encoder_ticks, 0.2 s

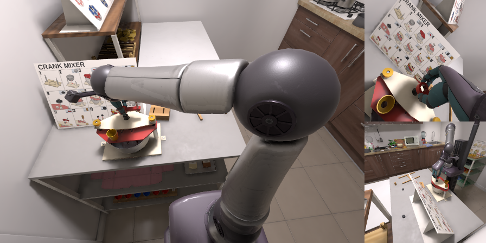R joints -15 13 35 98 -41 45 57, 450 323 192, 2 -1 -100, 97 23 1, 23, tips 15 28 124, 24 66 126, 6 64 125, -10 43 56, -22 42 51. Torso joints 615. Base. Camera 16 146 634, 62 -7 -78, -11 -99 0
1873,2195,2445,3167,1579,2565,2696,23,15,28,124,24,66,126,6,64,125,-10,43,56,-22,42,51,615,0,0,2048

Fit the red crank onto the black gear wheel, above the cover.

1878,2197,2444,3181,1576,2541,2691,8,18,58,112,21,49,120,6,50,119,-11,42,56,-21,42,51,615,0,0,2048
